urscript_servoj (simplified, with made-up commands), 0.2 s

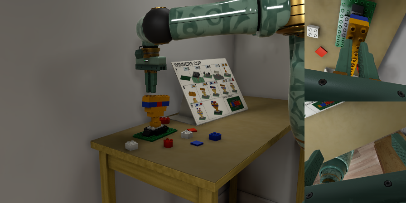R joints 120 46 -92 69 -134 140 151, 543 -361 1188, 0 0 -100, 0 -100 0, 110. L joints 91 43 -84 80 121 -111 -4, 562 292 979, 0 1 -100, 97 25 0, 12. Torso joints 330. Base. Camera -269 876 1134, 80 -57 -19, -58 -81 -2
right: servoj([2.0912, 0.8086, -1.6057, 1.2112, -2.3383, 2.4407, 2.6287])
right: rq_move(0)
left: servoj([1.5891, 0.7579, -1.4659, 1.3885, 2.1091, -1.9368, -0.0620])
left: rq_move(228)
set_torso([0.330])
set_base([0.000, 0.000, 0.0000])

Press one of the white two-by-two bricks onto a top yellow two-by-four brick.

left: servoj([1.5864, 0.7558, -1.4662, 1.3851, 2.1087, -1.9357, -0.0639])
set_base([0.000, 0.000, 0.0001])
